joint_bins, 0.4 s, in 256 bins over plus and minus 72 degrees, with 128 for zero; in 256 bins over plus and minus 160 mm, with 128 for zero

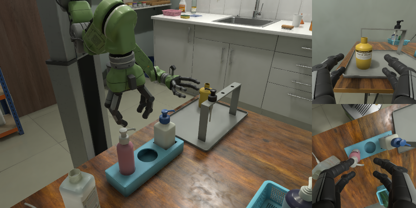R joints 45 -22 55 81 121 154 28, 340 -428 231, 5 8 -100, 71 70 9, 45, tips 19 -30 147, 18 30 147, -18 30 146, -18 -30 147. L joints 16 -25 26 37 -71 70 101, 432 118 70, 89 -46 -7, -46 -89 0, 96, tips 19 56 147, 18 -56 147, -18 -56 146, -18 56 147. Torso joints 832. Base. Camera 555 -919 558, -25 84 -48, 96 27 -2

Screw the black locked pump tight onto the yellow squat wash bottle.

105 125 145 108 130 125 72 91 128 128 128 128 128 128 128 128 128 128 128 128 128 128 128 128 129 127 128 195 128 128 128 128 128 128 128 128 128 128 128 128 128 128 128 128
